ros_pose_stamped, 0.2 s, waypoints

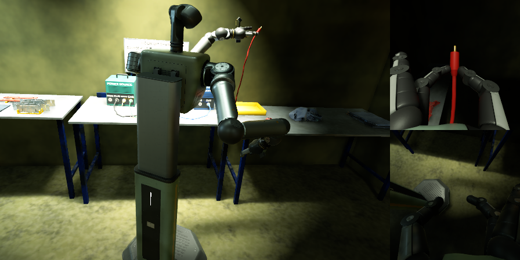R 140 -406 1017, 45 49 -75, 74 -67 1, 43, tips 0 -31 144, 23 101 131, 0 30 146, -23 100 131. L 685 -252 1599, 57 -82 8, -82 -57 -7, 10, tips 0 13 144, 23 -88 140, 0 -14 146, -23 -86 142. Base. Camera -1076 -566 1669, 85 33 -41, 39 -92 7
right_pose: {position: {x: 0.1401, y: -0.4065, z: 1.0167}, orientation: {x: -0.854, y: -0.380, z: -0.326, w: 0.141}}
right_gripper: {position: 0.0429}
right_thumb: {thumb_x: 0.0000, thumb_y: -0.0310, thumb_z: 0.1445}
right_index: {index_x: 0.0230, index_y: 0.1010, index_z: 0.1307}
right_middle: {middle_x: 0.0000, middle_y: 0.0296, middle_z: 0.1461}
right_ring: {ring_x: -0.0230, ring_y: 0.1002, ring_z: 0.1313}
left_pose: {position: {x: 0.6847, y: -0.2524, z: 1.5985}, orientation: {x: 0.590, y: -0.337, z: 0.662, w: 0.317}}
left_gripper: {position: 0.0100}
left_thumb: {thumb_x: 0.0000, thumb_y: 0.0134, thumb_z: 0.1439}
left_index: {index_x: 0.0230, index_y: -0.0884, index_z: 0.1404}
left_middle: {middle_x: 0.0000, middle_y: -0.0143, middle_z: 0.1463}
left_ring: {ring_x: -0.0230, ring_y: -0.0856, ring_z: 0.1422}
base: {forward: 0.0000, left: 0.0000, turn_left: 0.000}

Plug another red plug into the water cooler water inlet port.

right_pose: {position: {x: 0.1383, y: -0.4072, z: 1.0167}, orientation: {x: -0.854, y: -0.380, z: -0.327, w: 0.141}}
right_gripper: {position: 0.0431}
right_thumb: {thumb_x: 0.0000, thumb_y: -0.0311, thumb_z: 0.1444}
right_index: {index_x: 0.0230, index_y: 0.1032, index_z: 0.1285}
right_ring: {ring_x: -0.0230, ring_y: 0.1034, ring_z: 0.1282}
left_pose: {position: {x: 0.6816, y: -0.2534, z: 1.6000}, orientation: {x: 0.590, y: -0.337, z: 0.662, w: 0.317}}
left_gripper: {position: 0.0002}
left_thumb: {thumb_x: 0.0000, thumb_y: -0.0107, thumb_z: 0.1309}
left_index: {index_x: 0.0230, index_y: -0.0878, index_z: 0.1411}
left_middle: {middle_x: 0.0000, middle_y: 0.0256, middle_z: 0.1204}
left_ring: {ring_x: -0.0230, ring_y: -0.0883, ring_z: 0.1402}
base: {forward: 0.0099, left: 0.0032, turn_left: 0.020}
